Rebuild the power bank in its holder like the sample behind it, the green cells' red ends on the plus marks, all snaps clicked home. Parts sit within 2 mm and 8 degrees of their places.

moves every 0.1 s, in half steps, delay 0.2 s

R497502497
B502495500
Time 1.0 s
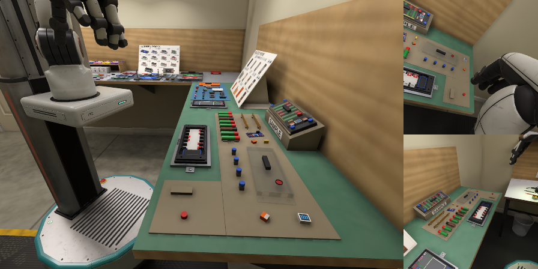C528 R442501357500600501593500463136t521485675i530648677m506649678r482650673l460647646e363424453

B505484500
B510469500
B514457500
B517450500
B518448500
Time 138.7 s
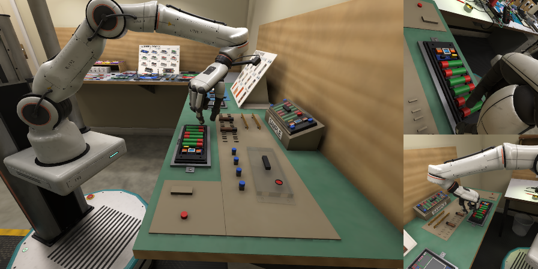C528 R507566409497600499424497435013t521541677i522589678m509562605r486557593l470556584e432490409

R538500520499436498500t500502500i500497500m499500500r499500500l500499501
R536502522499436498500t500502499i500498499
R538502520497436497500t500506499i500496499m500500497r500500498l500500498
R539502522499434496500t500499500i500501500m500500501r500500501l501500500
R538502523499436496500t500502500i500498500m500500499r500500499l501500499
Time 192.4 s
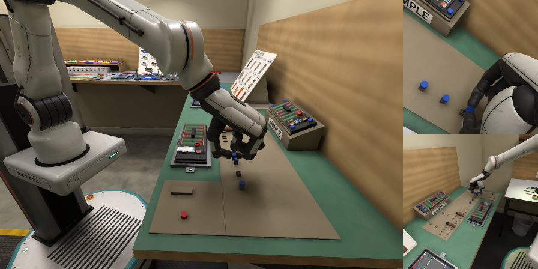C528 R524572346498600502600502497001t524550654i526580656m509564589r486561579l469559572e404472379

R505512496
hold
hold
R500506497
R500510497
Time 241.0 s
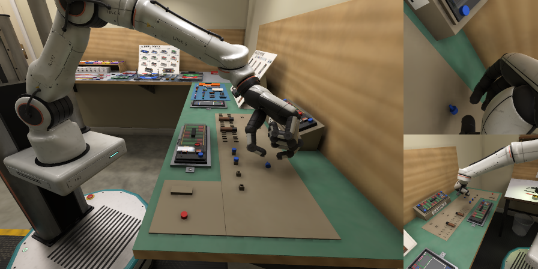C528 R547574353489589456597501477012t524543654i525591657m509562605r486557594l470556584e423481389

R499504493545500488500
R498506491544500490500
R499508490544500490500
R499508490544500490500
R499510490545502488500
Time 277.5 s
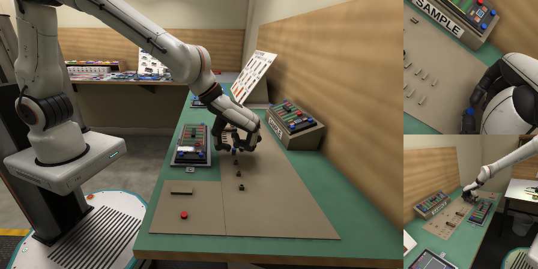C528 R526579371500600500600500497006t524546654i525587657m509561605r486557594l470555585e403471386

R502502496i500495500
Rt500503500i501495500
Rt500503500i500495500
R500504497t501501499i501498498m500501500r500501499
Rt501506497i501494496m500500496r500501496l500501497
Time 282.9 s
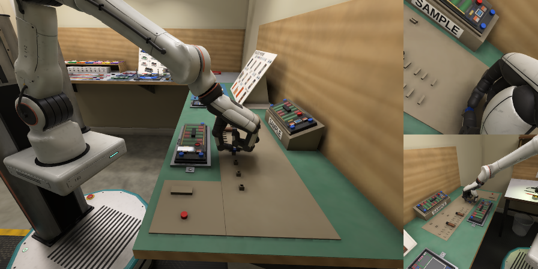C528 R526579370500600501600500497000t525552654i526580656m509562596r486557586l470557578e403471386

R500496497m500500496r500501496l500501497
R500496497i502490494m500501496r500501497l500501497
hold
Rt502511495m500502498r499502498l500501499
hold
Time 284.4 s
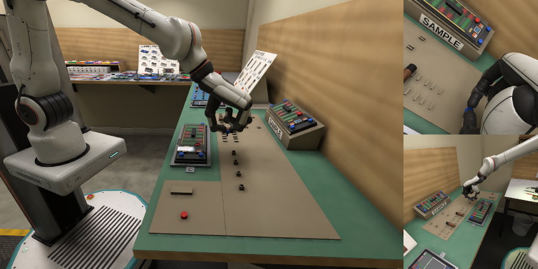C528 R519566378500600501600500497000t525552654i527580656m509564589r486561580l469559573e393467389

R431504576
R430504579
R434506576503498503500
R432512575
R439522567
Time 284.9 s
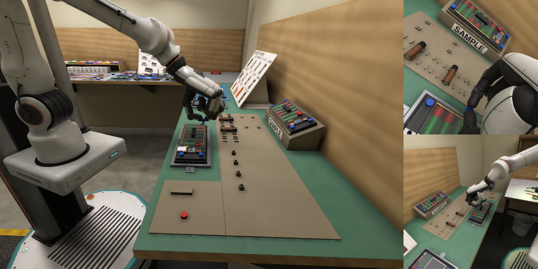C528 R498566401500600500600500498000t525552654i527580656m509564589r486561580l469559573e369465394

R454536551
R475542529
R489530512
R498512501501498502500
hold
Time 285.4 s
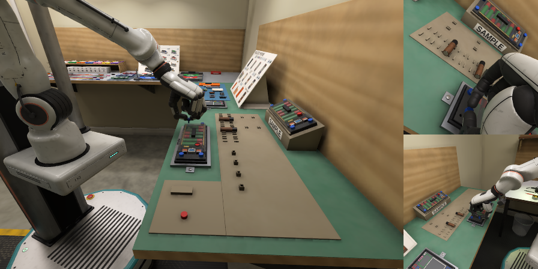C528 R488573413499600500600501498000t525552654i527580656m509564589r486561580l469559573e363465392

hold
R502506496
R502510496
R502510496
R502510496
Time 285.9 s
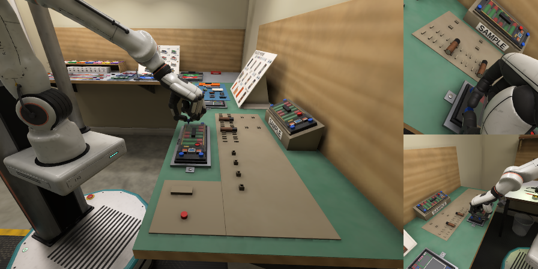C528 R488574413499600500600501499000t525552654i527580656m509564589r486561580l469559573e363465393

R500510497
R500512497
hold
hold
hold
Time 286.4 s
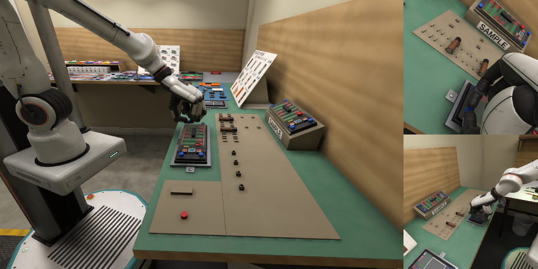C528 R488575413499600501600501499000t525552654i527580656m509564589r486561580l469559573e365465393

Rt503514494i502487493
R499508496t504521489i503480488m500500501
R499514496t505524487i504478486
R497522497i504477486
R497526497t504525487m500500499
R496530495
R496530495t503525487
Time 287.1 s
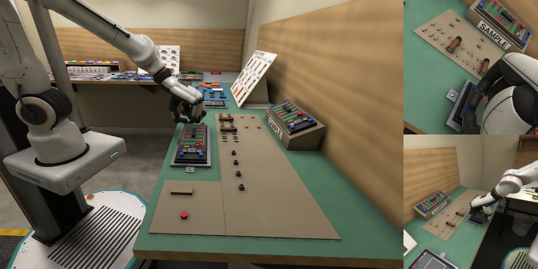C528 R488577413500600501600500499000t525551654i526580656m509564590r486561580l469559573e365465393

R496536495
R493536495
R493534495
R496524495
R498516494
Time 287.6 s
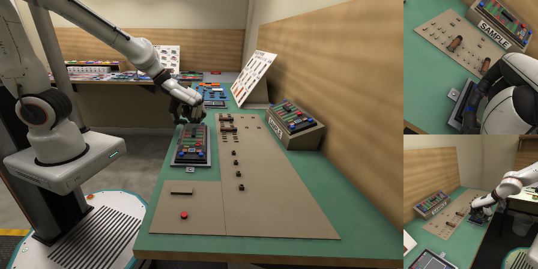C528 R488578413501600501600499499000t525551653i526580655m509564589r486561580l469559573e365465393

R499510496
R501504494
R501504494
R502504496
hold
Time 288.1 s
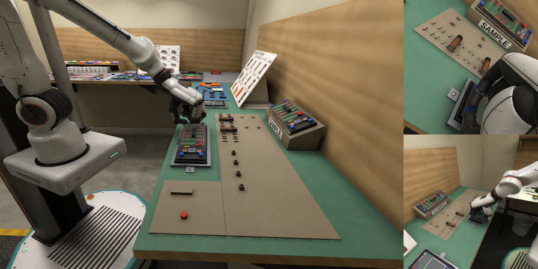C528 R488577413499600501600501499000t525551654i526580656m509564589r486561580l469559573e365465393

hold
hold
hold
hold
hold
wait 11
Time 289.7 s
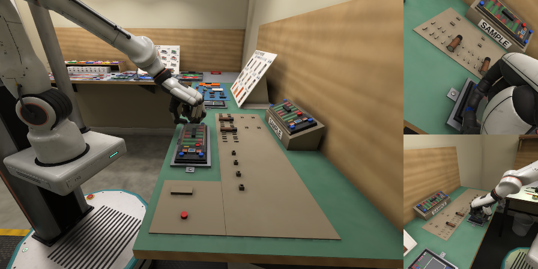C528 R488577413499600501600501499000t524552654i526580656m509564589r486561580l469559573e366465393

hold
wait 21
Ri505477484
hold
hold
hold
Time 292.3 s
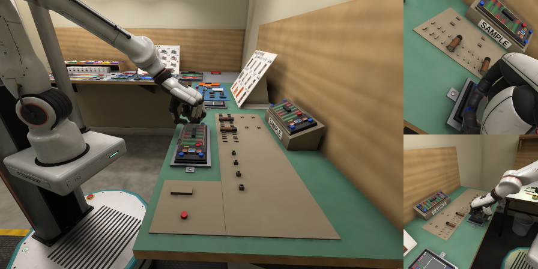C528 R488577413499600501600501499000t524552654i526580656m509564589r486561580l469559573e366465393

Rt502514494i503486493
Rt500501499i500498499
Rt500499500i499501500
Rt499498500i498502500
Rt499498500i499503500
Rt500498500i500503500
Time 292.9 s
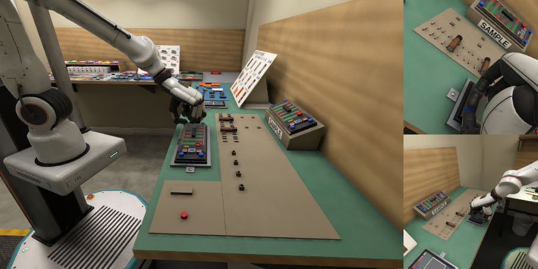C528 R488577413499600501600501499001t525550654i526580656m509564589r486561580l469559573e366465393

Rt500493500i499508500m500499505r500499502l500499502
Rt500493501i499509501m500498510r500500505l500499505
Ri498509501m500497511r500498505l500498505
Rt500499501i498509502m500499510r500497509l502496505
R505492496t500502500m500500503l502497505
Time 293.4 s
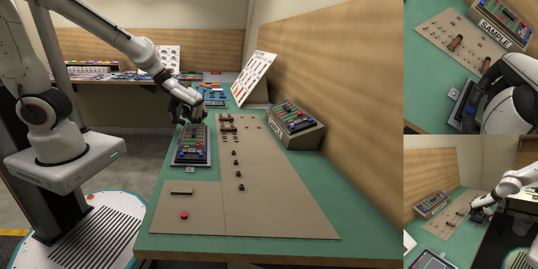C528 R488577413499600501600501499010t524542655i526586655m509561598r486560584l469558577e365465393

R505470496i498508503m500500503r500501505l501498504
R504458483m499501503r500500503
R503464453i500497500r500500503l500500502
R505480425i501495499m500501502
R504492405r500499501l501501502
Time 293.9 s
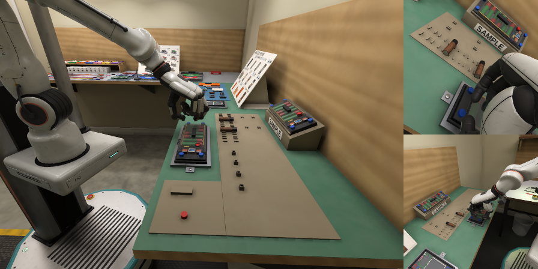C528 R488571411500600501600500499013t525544655i524595658m509561604r486558592l470555582e363465393

R505500394
R505504391
R505504391498502501500i500499500
R503504391
R504504392
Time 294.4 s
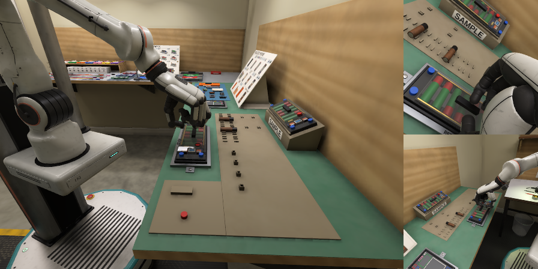C528 R489569385499600502600501499010t524544655i525590657m509562605r486557594l470555584e363465395

R505504391
R505506394
R504506392497502500500
R504504392
R504502392
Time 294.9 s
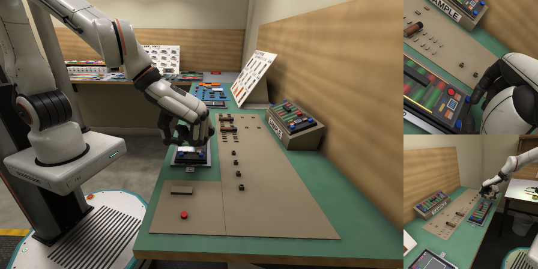C528 R491569354499600502600501498010t524544655i525589657m509562605r486557594l470555584e375465392

R505504394
R507504396
R507510396
R503522398
R503536414
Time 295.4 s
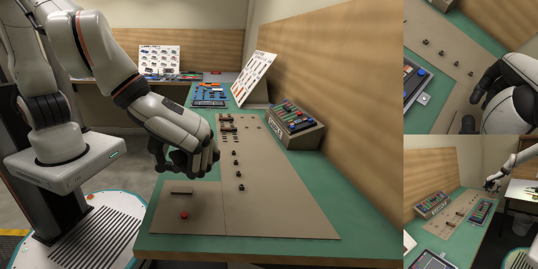C528 R492569326500600502600501498010t524544655i525589657m509562605r486557594l470555584e387467381

R503546448
R502542475
R501524492
R502508499
hold
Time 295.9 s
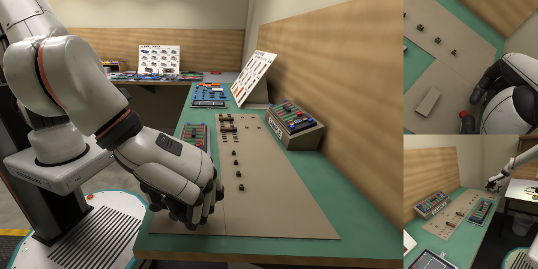C528 R492577313499600502600501497010t524544655i525589657m509562605r486557594l470555584e394470372

R500504497500502500500
hold
hold
R503516497
R503528497
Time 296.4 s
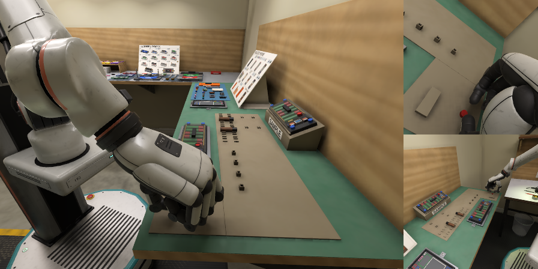C528 R492577313500600501600500496010t524544655i525589657m509562605r486557594l470555584e393470373

R502532499
R502524499
R502514499
hold
hold
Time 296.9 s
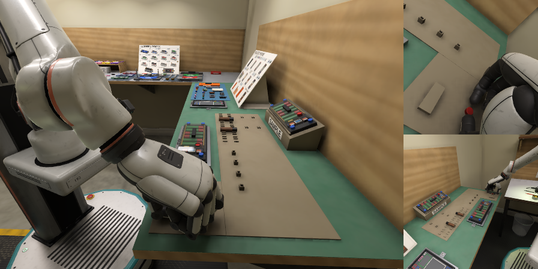C528 R493582313500600501600500497010t524544655i525589656m509562605r486557594l470555584e395471371

Rt500504500i500495500
hold
Rt500504500
R500506497t500503500i501496501
Rt500503500i501496501
Rt500503500i500496501
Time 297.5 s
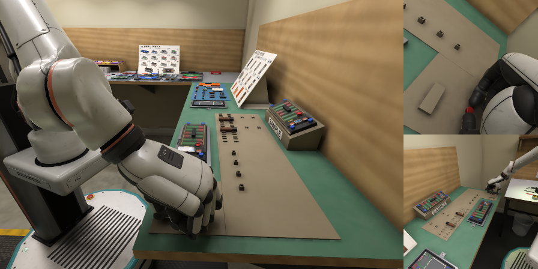C528 R493582313500600501600500496003t525548655i525584656m509562605r486557594l470555584e395471371

Rt500499500i499500500
Rt500501498i500499499m500500498r500500499l500500499
R500492497t500502498i500498499m500499495r500500496l500500496
R500466497t500503498
R502444509t500503499m500500495r500500496l501501496
